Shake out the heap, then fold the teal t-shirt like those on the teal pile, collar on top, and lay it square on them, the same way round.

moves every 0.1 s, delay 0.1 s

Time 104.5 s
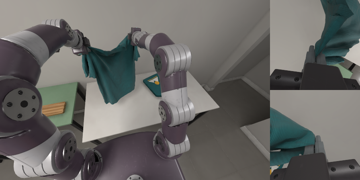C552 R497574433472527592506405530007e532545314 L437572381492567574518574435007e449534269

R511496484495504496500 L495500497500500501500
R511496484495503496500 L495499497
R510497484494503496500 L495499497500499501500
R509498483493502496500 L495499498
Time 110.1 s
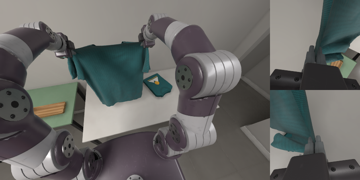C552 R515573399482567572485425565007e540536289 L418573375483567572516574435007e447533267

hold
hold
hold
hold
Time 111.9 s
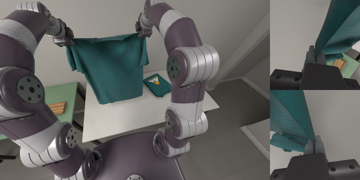C552 R512565406483568572484426566007e537537297 L418564383482568571516574434007e445536274

R511555455 L511555455
R506524477 L505523477
R497482513 L497482513
R489444543 L490444543
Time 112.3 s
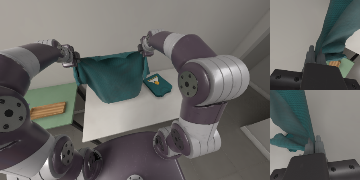C552 R515583395483566573484425564007e540536288 L421583372482566573516575436007e448533266

R488438547 L489438546
R494464527 L494464526
R501503495 L501503495
R509543462 L509544463
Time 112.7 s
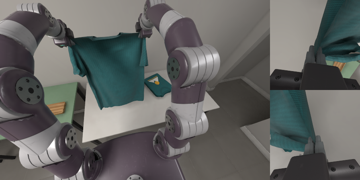C552 R512564407483568572484427566007e538538297 L418564383482568571516573434007e446536274

R513562448 L512562448
R510543463 L509543463
R502510494 L501510494
R492466531 L493467530
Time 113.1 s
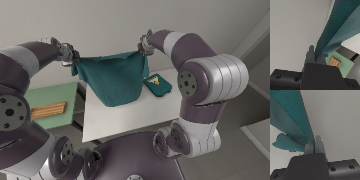C552 R515582395483566573484425564007e540536287 L421582372482566573516575436007e448533265

R487435551 L488436550
R490446539 L491445540
R497478513 L497477513
R505520479 L505520479
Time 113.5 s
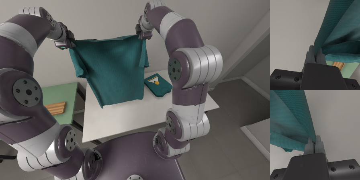C552 R512565406483568572484426566007e538537297 L418565383482568571516574434007e446536274

R512555452 L511557452
R512559451 L511559452
R507533475 L506533475
R500505503 L499506503
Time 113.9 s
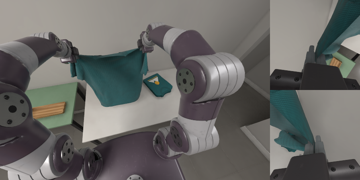C552 R515581395483566573484425564007e540536287 L421581373482566573516575436007e448533265

R495487520 L495487520
R495482520 L495482520
R498488509 L498488508
hold
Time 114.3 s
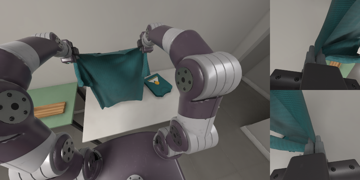C552 R514579398483567572484426565007e540536288 L420579375482567572516574435007e448533266

hold
hold
hold
hold
